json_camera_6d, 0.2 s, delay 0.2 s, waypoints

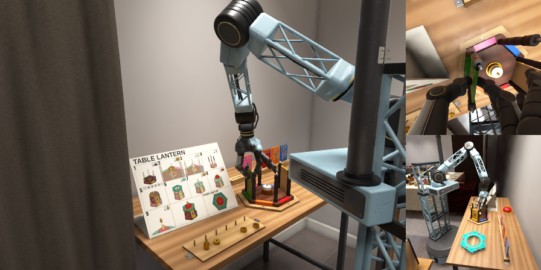R 215 177 1289, 11 97 23, 96 -16 21, 4, tips 0 -14 177, 30 114 165, 0 13 179, -30 112 167. Base. Camera 1377, -2 -98 -21
{"arm": {"position": [0.215, 0.177, 1.289], "rotation": [-0.242, -0.197, 0.950, 0.964, -0.162, 0.212], "gripper": 0.004, "thumb": [0.000, -0.014, 0.177], "index": [0.030, 0.114, 0.165], "middle": [0.000, 0.013, 0.179], "ring": [-0.030, 0.112, 0.167]}, "base": [0.000, 0.000, 0.000]}

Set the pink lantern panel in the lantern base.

{"arm": {"position": [0.214, 0.177, 1.289], "rotation": [-0.233, -0.198, 0.952, 0.966, -0.159, 0.203], "gripper": 0.022, "thumb": [0.000, -0.023, 0.176], "index": [0.030, 0.123, 0.158], "middle": [0.000, 0.021, 0.178], "ring": [-0.030, 0.123, 0.158]}, "base": [-0.001, 0.000, -0.001]}
